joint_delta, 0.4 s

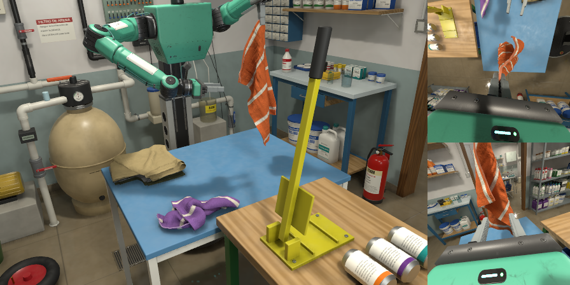R joints 92 43 -121 85 -149 -40 52, 685 -112 1213, 23 97 -13, 97 -23 0, 47. L joints 116 17 -99 65 108 -91 -55, 719 78 1457, 17 -5 -98, -96 22 -18, 3. Torso joints 865. Base. Camera 1905 -784 1586, -81 42 -41, 48 88 -5

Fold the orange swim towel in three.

R501492497498496491503500 L495493503477516485370497 B500500500
